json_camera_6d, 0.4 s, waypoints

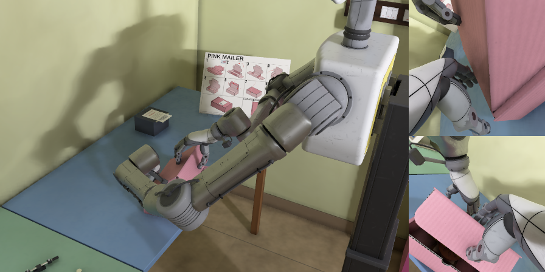R -47 95 1597, -21 82 53, -96 -28 6, 58, tips 13 20 134, 25 94 136, 6 94 135, -11 98 131. L -212 180 1610, -39 73 56, -34 46 -82, 82, tips 11 -2 134, 25 -100 135, 7 -100 135, -11 -100 131. Base. Camera 1051, 3 -86 -51
{"right": {"position": [-0.047, 0.095, 1.597], "rotation": [-0.203, 0.493, -0.846, -0.957, -0.285, 0.064], "gripper": 0.058, "thumb": [0.013, 0.020, 0.134], "index": [0.025, 0.094, 0.136], "middle": [0.006, 0.094, 0.135], "ring": [-0.011, 0.098, 0.131]}, "left": {"position": [-0.212, 0.180, 1.610], "rotation": [0.859, 0.508, -0.068, -0.336, 0.458, -0.823], "gripper": 0.082, "thumb": [0.011, -0.002, 0.134], "index": [0.025, -0.100, 0.135], "middle": [0.007, -0.100, 0.135], "ring": [-0.011, -0.100, 0.131]}, "base": [0.000, 0.000, 0.000]}

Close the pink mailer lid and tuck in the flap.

{"right": {"position": [-0.052, 0.100, 1.604], "rotation": [-0.207, 0.489, -0.847, -0.910, -0.414, -0.017], "gripper": 0.053, "thumb": [0.014, 0.023, 0.134], "index": [0.025, 0.092, 0.136], "middle": [0.006, 0.092, 0.135], "ring": [-0.011, 0.095, 0.131]}, "left": {"position": [-0.212, 0.180, 1.611], "rotation": [0.858, 0.509, -0.070, -0.338, 0.456, -0.823], "gripper": 0.082, "thumb": [0.011, -0.001, 0.133], "index": [0.025, -0.099, 0.135], "middle": [0.007, -0.100, 0.135], "ring": [-0.011, -0.100, 0.131]}, "base": [0.000, 0.000, 0.000]}
